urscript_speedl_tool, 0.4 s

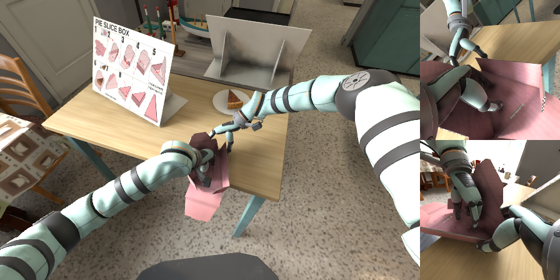R 34 525 357, -17 82 -55, -97 -5 22, 57, tips 12 10 104, 17 93 102, 3 66 105. L 4 544 296, 13 99 -7, -46 -1 -89, 26, tips 12 -13 104, 12 -66 105, 5 -37 62. Base. Head -6 45. Camera 557, 1 79 61, 100 -1 0

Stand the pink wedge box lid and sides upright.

speedl(in_tool([0.012, 0.000, 0.005, 0.00, 0.00, 0.00]), a=5) # right
rq_move(227) # right
set_thumb([0.006, 0.073, -0.017]) # right
set_index([0.000, -0.060, 0.010]) # right
set_middle([0.002, -0.030, -0.008]) # right
speedl(in_tool([0.001, 0.000, 0.001, 0.00, -0.56, 0.01]), a=5) # left
rq_move(167) # left
set_thumb([0.003, 0.002, 0.001]) # left
set_index([0.000, 0.000, 0.000]) # left
set_middle([0.000, 0.000, 0.000]) # left
set_base([0.000, 0.000, 0.000])
set_head([0.00, 0.00])
